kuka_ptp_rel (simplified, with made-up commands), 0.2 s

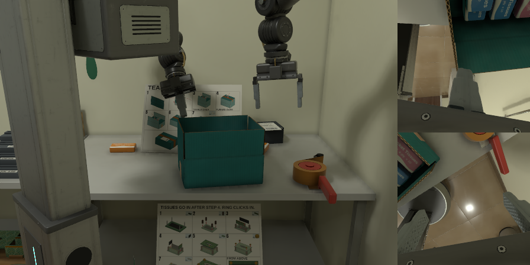R joints 99 21 -119 107 -69 -1 -34, 489 -202 289, 1 -11 -99, 46 -88 10, 110. L joints 82 31 -116 117 -36 1 27, 356 71 238, -25 -53 -81, 66 -70 26, 0. Torso joints 930. Base. Camera -384 -771 517, 66 69 -30, 72 -69 -1

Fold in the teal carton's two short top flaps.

R: PTP_REL {A1 -1.62, A2 -6.96, A3 0.39, A4 -10.07, A5 1.80, A6 3.33, A7 -8.12}
L: PTP_REL {A1 -10.64, A2 10.16, A3 0.18, A4 4.63, A5 16.55, A6 -4.35, A7 -16.41}
L: GRIP(0.4)
SET_base({forward -0.3, left -0.1, turn_left -0.05})
